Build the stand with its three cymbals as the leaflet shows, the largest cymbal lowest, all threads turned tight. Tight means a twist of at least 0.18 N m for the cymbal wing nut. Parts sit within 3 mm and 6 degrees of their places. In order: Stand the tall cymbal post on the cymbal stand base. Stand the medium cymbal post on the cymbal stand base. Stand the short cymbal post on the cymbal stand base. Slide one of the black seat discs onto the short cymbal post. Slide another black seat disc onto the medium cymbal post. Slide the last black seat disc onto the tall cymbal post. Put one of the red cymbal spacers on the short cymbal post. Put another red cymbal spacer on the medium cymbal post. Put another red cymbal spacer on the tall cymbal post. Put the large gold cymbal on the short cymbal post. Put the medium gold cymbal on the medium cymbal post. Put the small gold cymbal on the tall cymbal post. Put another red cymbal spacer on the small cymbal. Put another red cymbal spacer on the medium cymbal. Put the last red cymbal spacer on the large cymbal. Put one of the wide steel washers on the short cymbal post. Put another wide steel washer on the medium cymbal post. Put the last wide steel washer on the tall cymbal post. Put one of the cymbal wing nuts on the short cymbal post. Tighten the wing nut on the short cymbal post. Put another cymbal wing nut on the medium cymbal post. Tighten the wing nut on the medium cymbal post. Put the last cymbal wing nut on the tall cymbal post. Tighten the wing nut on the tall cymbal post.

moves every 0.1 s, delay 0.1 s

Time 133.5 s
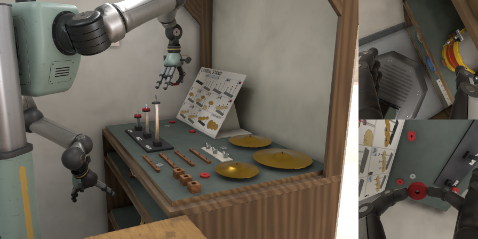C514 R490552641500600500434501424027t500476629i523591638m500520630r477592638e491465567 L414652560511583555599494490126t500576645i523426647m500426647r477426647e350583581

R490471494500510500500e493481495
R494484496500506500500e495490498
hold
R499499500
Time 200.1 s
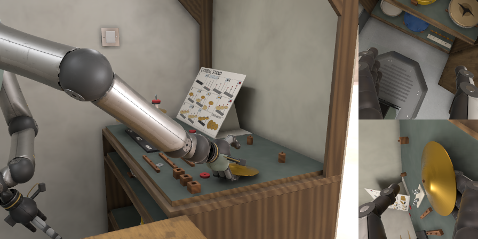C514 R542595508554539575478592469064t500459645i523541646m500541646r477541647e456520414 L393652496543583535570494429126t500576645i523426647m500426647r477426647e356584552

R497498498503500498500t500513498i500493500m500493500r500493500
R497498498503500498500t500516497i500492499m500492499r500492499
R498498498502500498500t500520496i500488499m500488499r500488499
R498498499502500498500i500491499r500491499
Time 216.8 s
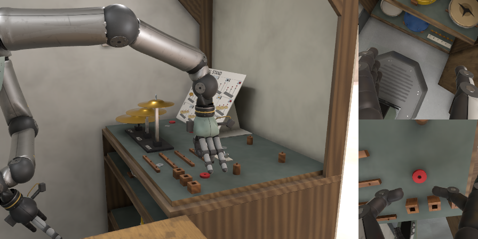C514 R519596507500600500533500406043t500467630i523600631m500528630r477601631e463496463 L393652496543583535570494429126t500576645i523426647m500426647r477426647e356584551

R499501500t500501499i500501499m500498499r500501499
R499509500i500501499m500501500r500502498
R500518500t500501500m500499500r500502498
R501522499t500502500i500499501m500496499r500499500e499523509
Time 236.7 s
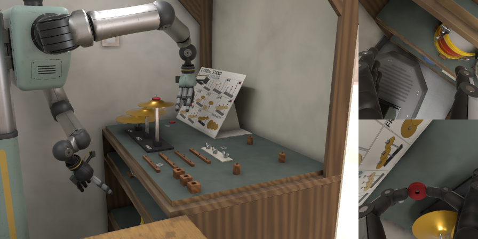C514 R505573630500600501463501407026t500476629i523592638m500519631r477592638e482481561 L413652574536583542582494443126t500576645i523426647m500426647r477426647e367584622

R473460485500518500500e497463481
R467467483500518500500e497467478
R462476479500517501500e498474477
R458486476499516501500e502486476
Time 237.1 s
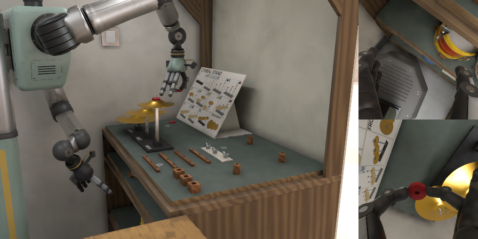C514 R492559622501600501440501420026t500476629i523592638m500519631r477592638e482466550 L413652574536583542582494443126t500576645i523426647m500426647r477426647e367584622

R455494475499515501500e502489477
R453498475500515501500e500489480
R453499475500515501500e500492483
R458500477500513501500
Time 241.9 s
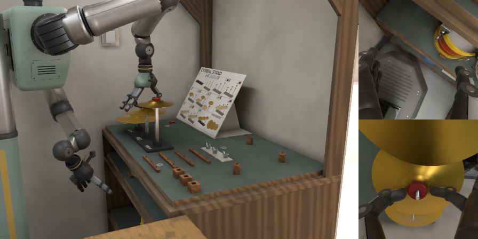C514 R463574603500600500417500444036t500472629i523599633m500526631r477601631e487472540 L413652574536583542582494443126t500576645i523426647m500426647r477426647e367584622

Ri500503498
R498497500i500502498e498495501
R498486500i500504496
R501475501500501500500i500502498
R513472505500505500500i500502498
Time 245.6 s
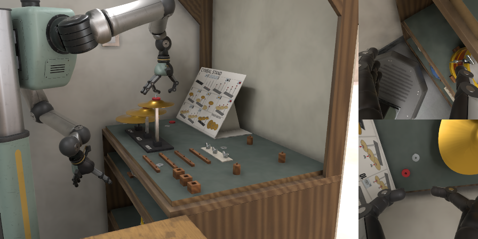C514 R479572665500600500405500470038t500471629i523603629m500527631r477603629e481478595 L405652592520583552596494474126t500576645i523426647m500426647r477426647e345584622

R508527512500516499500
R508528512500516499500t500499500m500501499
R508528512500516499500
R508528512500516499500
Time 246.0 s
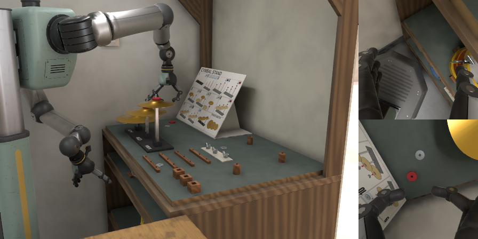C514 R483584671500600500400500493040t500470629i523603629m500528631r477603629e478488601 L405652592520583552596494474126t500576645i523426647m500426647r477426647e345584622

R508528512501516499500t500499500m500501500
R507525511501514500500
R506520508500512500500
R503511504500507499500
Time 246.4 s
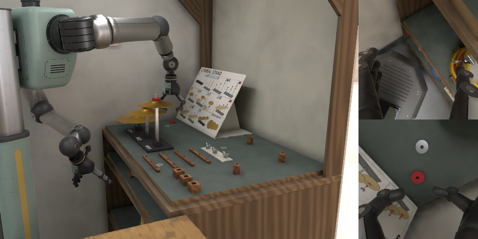C514 R486596676499600500401499515041t500470629i523603629m500529630r477603629e473499608 L405652592520583552596494474126t500576645i523426647m500426647r477426647e345584622

hold
hold
hold
R497508499
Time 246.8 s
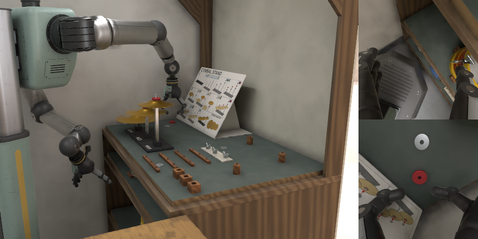C514 R487598677500600500402500519041t500470629i523603629m500529630r477603629e473500608 L405652592520583552596494474126t500576645i523426647m500426647r477426647e345584621

R496518498
R495521498
R497518498
R498514498
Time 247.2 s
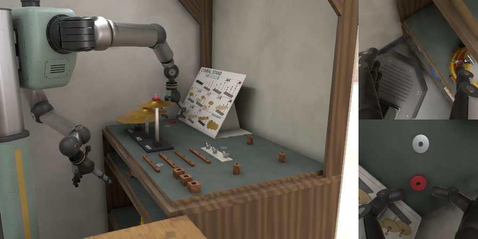C514 R486605676500600500402500519041t500470629i523603629m500529630r477603629e472505609 L405652592520583552596494474126t500576645i523426647m500426647r477426647e345584622

R498511498
hold
hold
Rt500503500m500499500
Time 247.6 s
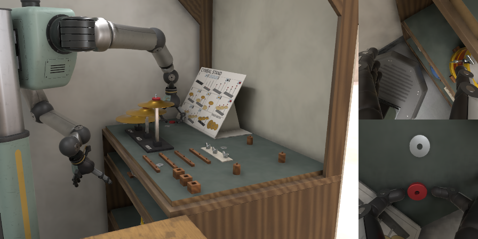C514 R486609676500600500402500519041t500470629i523603629m500529630r477603629e471507609 L405652592520583552596494474126t500576645i523426647m500426647r477426647e345584622

Rt500506500m500495500
hold
Rm500496500
Rt500503500m500496500
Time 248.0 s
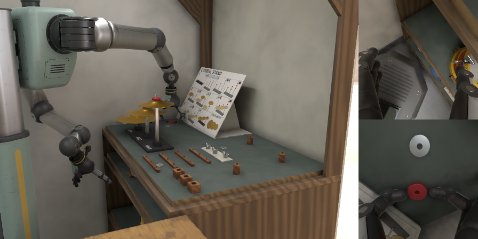C514 R486609676500600500402500519031t500475629i523603629m500524630r477603629e471507609 L405652592520583552596494474126t500576645i523426647m500426647r477426647e345584622

Rm500496500
Rt500502500m500496501
Rt500498500m500500501
Rt500500499i500498502m500497499r500498502
R499500499t500502498i500495504m500496497r500494505
Ri500494505m500496498r500494505
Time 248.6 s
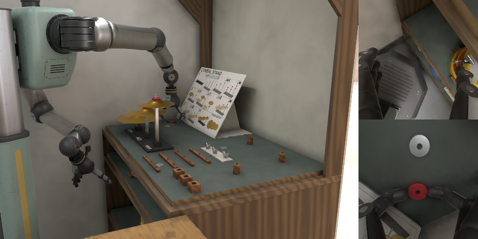C514 R486609676500600500402500519028t500475629i523602630m500521630r477602630e471507609 L405652592520583552596494474126t500576645i523426647m500426647r477426647e345584622

Rt500504499i500494505m500495499r500494505
Ri500494505r500494505
Ri500494505r500494505
Ri500494505m500495498r500494505
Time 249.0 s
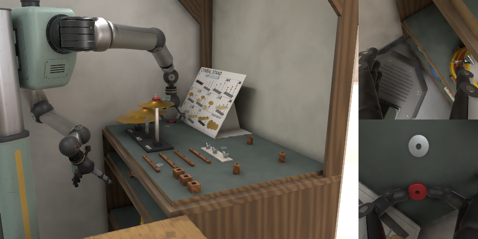C514 R486609676499600500402499519026t500476629i523598633m500520630r477598633e471507609 L405652592520583552596494474126t500576645i523426647m500426647r477426647e345584622

R500499499i500494505r500494505
R500495499
R500489499i500494504r500494505
R500481500
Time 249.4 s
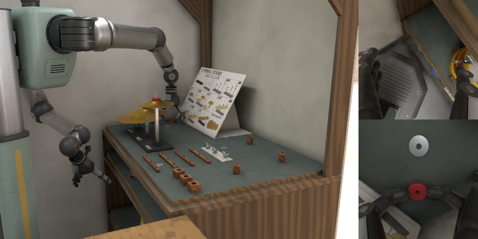C514 R486607676500600500402500519026t500476629i523593637m500520630r477593637e472505608 L405652592520583552596494474126t500576645i523426647m500426647r477426647e345584622

R497473499
R489468494500499500500i500496503e508474492
R481464490500498500500i500494504e513471487
R474463485500497500500i500496503r500499501e514475484
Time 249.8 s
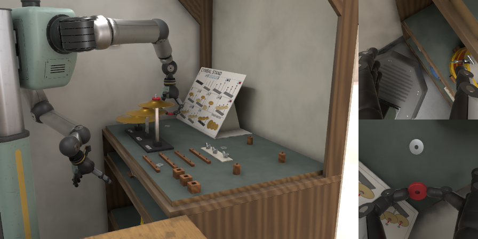C514 R482594674500600500402500517026t500476629i523588640m500520630r477592638e477495604 L405652592520583552596494474126t500576645i523426647m500426647r477426647e345584621

R470464483500497500500i500500499e512476484
R468464483500497500500e508474486
R468464483499497501500i500501499e503469488
R469465483499497501500i500496502r500501499e500470490
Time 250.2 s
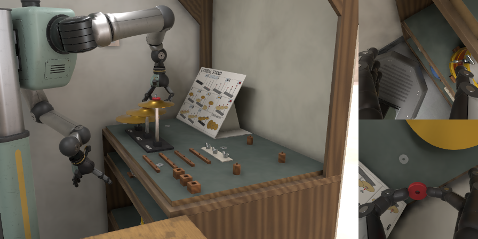C514 R469579666501600501401501513026t500476629i523588640m500520630r477590639e481483597 L405652592520583552596494474126t500576645i523426647m500426647r477426647e345584621

R470467484499497500500e498471491
R475472487499497500500e496474493
R481479490e496481495
R489489494500499501500e498491497
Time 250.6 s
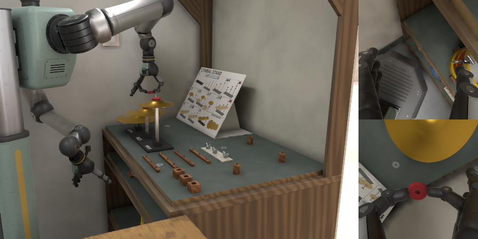C514 R459567660501600500400501509026t500476629i523583642m500520630r477588641e480472593 L405652592520583552596494474126t500576645i523426647m500426647r477426647e346584622

Re499497499
hold
hold
B500500499
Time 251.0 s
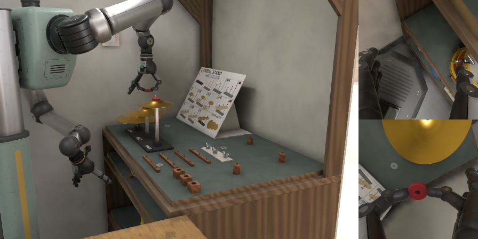C514 R458566660500600500400500509026t500476629i523583642m500520630r477588641e480471593 L405652592520583552596494474126t500576645i523426647m500426647r477426647e345584621

B497501491
B493502475
B489504458
B485506445
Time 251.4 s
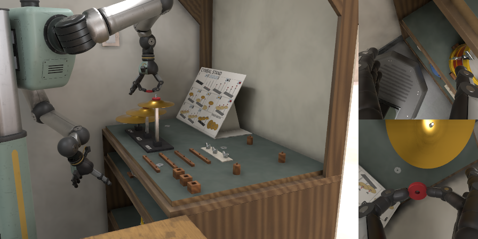C514 R463566651500600500401500515026t500476629i523583642m500520630r477588641e480471583 L405652587523583551594494467126t500576645i523426647m500426647r477426647e347584621

B483507437
B482507433
B483506437
B485505445
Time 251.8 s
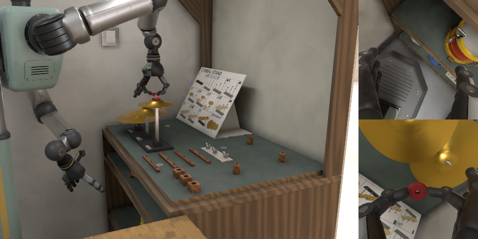C514 R471566625500600500406500534026t500476629i523583642m500520630r477587641e475471555 L401652573532583545586494450126t500576645i523426647m500426647r477426647e352584618

B489504458
B494502476
hold
R500500502499500500500
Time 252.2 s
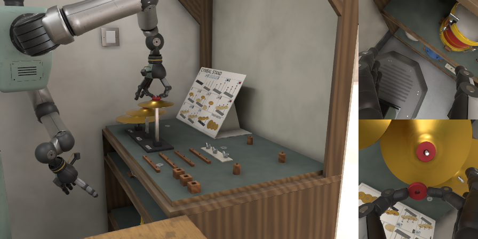C514 R473566614500600500409500542026t500476629i523583642m500520630r477587641e471471543 L400652568536583543582494443126t500576645i523426647m500426647r477426647e354584616

hold
hold
hold
hold
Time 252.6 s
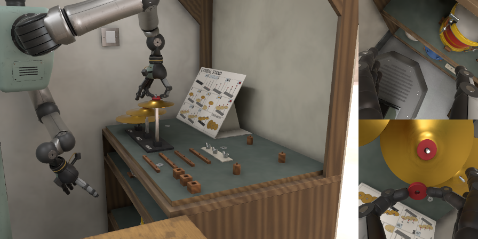C514 R473566614500600500409500541026t500476629i523583642m500520630r477587641e471471544 L400652568536583543582494443126t500576645i523426647m500426647r477426647e354584616

hold
hold
R489501509500496500500
R479503517500492500500
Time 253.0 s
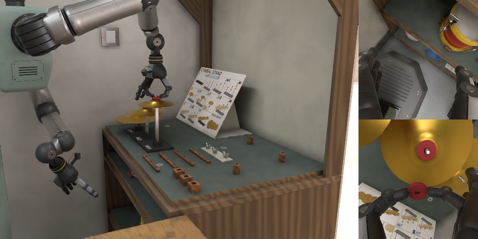C514 R472567616500600500408500539026t500476629i523583643m500520630r477587641e470471545 L400652568536583543582494443126t500576645i523426647m500426647r477426647e354584616

R471505524500489500500
R467506529500487500500
R466507530500487500500
R468506527500488500500
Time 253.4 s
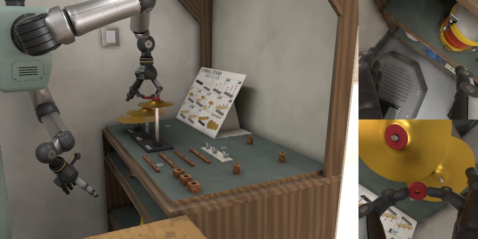C514 R458569627500600499403500522026t500476629i523583643m500520630r477587641e465473558 L400652568536583543582494443126t500576645i523426647m500426647r477426647e354584616

R473505522501490500500e486501524
R479503517501492500500
R489501509501495500500
R496500502
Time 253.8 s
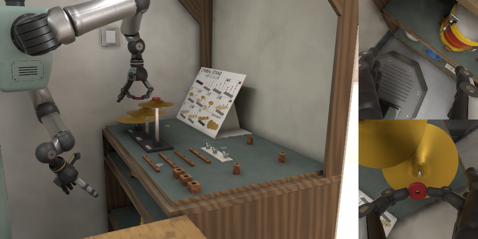C514 R450571634500600500401500511026t500476629i523583643m500520630r477587641e460473565 L400652568536583542582493443126t500576645i523426647m500426647r477426647e354584616

hold
hold
hold
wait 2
R500499499
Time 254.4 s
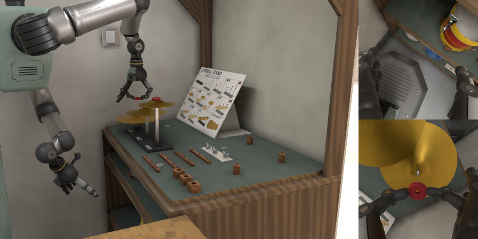C514 R450571634500600500401500510026t500476629i523583643m500520630r477587641e461473565 L400652568536583542582494443126t500576645i523426647m500426647r477426647e354584616

hold
R499499499
hold
hold
R498508496
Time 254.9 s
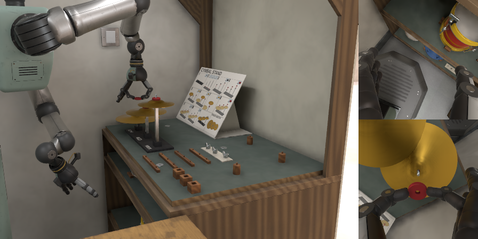C514 R450571634500600500401500510026t500476629i523583643m500520630r477587641e461473565 L400652568536583542582494443126t500576645i523426647m500426647r477426647e354584616

R497516492
R497519491
R497518494
R499514499
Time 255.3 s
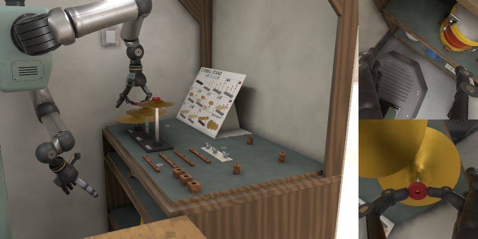C514 R449579631500600500401500510026t500476629i523583643m500520630r477587641e463477564 L400652568536583542582494443126t500576645i523426647m500426647r477426647e354584616

R499510502
R500505502
hold
hold
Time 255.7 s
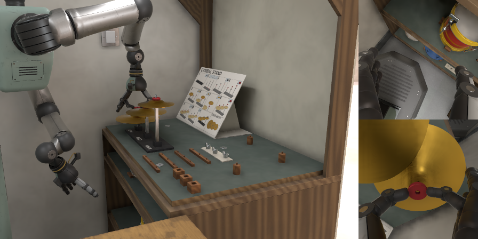C514 R449582632500600500401500510026t500476629i523583643m500520630r477587641e463479565 L400652568536583542582494443126t500576645i523426647m500426647r477426647e354584616

hold
R498499500
R498500501
R498501502
R499502501
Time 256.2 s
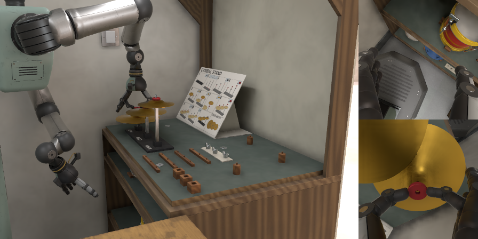C514 R449582632500600500401500510026t500476629i523583643m500520630r477587641e463480566 L400652568536583542582494443126t500576645i523426647m500426647r477426647e354584616

R499502501
R499502501
hold
Rt500504498i500499501m500496499
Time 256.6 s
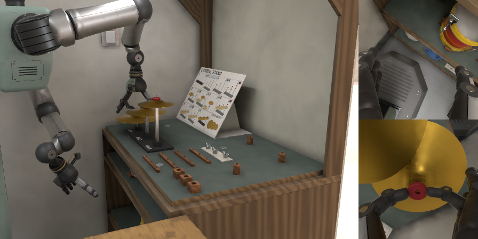C514 R449583633500600500401500510026t500476629i523583643m500520630r477587641e463480566 L400652568536583542582494443126t500576645i523426647m500426647r477426647e354584616

hold
hold
R499502499
R499507499
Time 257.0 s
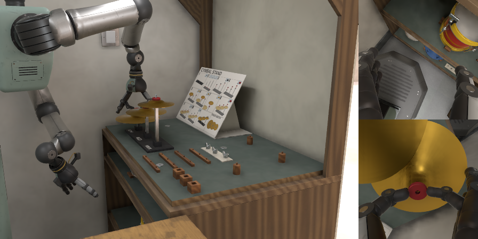C514 R449584633500600500401500510026t500477628i523582643m500520631r477587641e463481566 L400652568536583542582494443126t500576645i523426647m500426647r477426647e354584616

R499510499
R499510499t500502499m500496499r500503498
R499507499t500501500m500499500r500501499
Rt500499500m500501500r500501500
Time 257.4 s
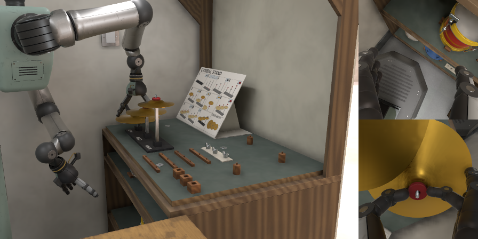C514 R449588633500600500401500510026t500476628i523582643m500521631r477587641e463483567 L400652568536583542582494443126t500576645i523426647m500426647r477426647e354584616

hold
Rt500499500
Rt500499500m500501500r500501500
Rt500496500m500503500
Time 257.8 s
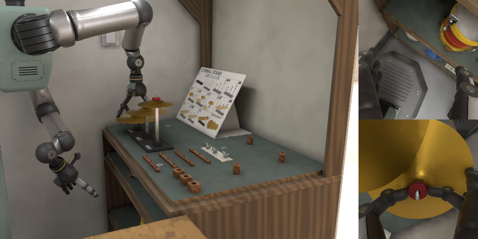C514 R449588633500600500401500510029t500475629i523582643m500522631r477588641e463483567 L400652568536583542582494443126t500576645i523426647m500426647r477426647e354584616

Rt500495500m500504499
Rt500496500i500504498m500504500r500502499
Rt500499500i500512493r500509493
Ri500515490m500501500r500508494
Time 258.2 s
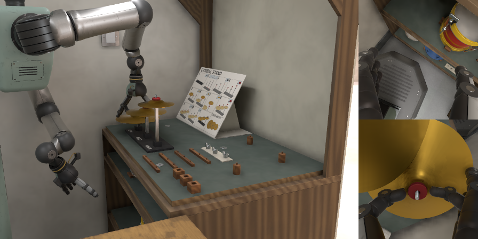C514 R449588633500600500401500510037t500471628i523587641m500526631r477589640e463483567 L400652568536583542582494443126t500576645i523426647m500426647r477426647e354584616

Ri500513490r500511492
Ri500508493r500509493
Ri500507494r500507494
Ri500506495
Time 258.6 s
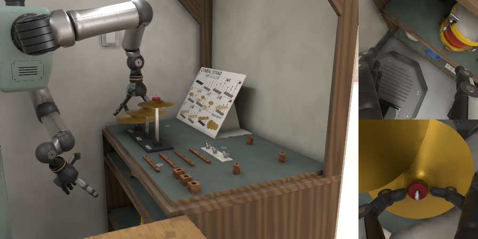C514 R449588633500600500401500510037t500472628i523597634m500526631r477601630e463483567 L400652568536583542582494443126t500576645i523426647m500426647r477426647e354584616

Ri500506495
Rr500503497
R499498500
R499487500r500503497
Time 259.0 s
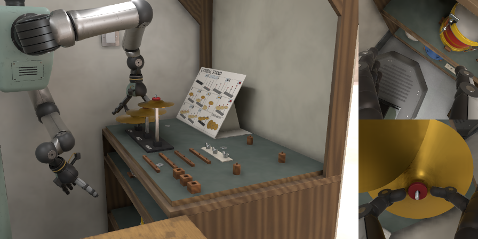C514 R449588633500600500401500510037t500472628i523602629m500526631r477599632e463483567 L400652568536583542582494443126t500576645i523426647m500426647r477426647e354584616

R501476500500501499500
R508470499500504499500
R517469499499508500500r500503498e499483493
R529478499499512501500e501489493
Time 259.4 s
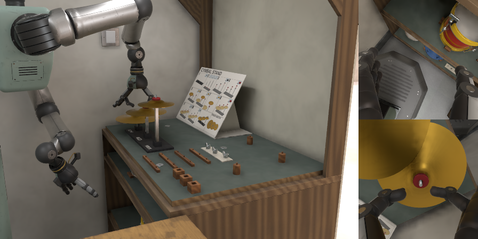C514 R453576632500600500401500516037t500472628i523603629m500526631r477599632e463477564 L400652568536583542582494443126t500576645i523426647m500426647r477426647e354584616

R537488499500515500500r500504496
R535496498500513500500r500502498
R526498498500510500500
R513499499
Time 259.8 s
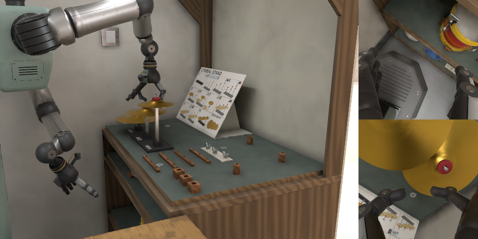C514 R467573632499600500406499534037t500472628i523603629m500526631r477602629e464477562 L400652568536583543582494443126t500576645i523426647m500426647r477426647e354584616

R503499499500502499500
hold
R499499500
B501500501
